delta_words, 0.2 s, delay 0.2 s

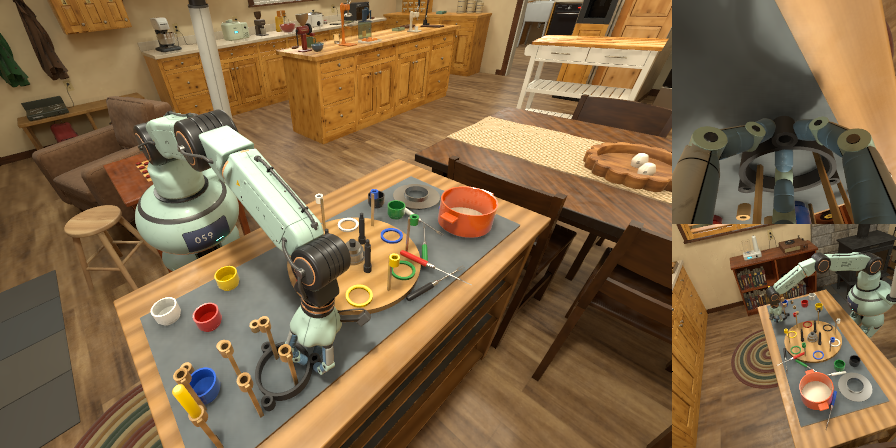R -83 600 339, -14 98 -10, -39 -15 -91, 19, tips 0 -17 146, 14 10 145, -16 9 146. Base. Camera 639, -4 61 79, 100 6 0

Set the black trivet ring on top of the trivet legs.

R right 2 up 22 away 6 tipnear 1 ccw 5 close 6t500525485i471481477m531482475 B500500500
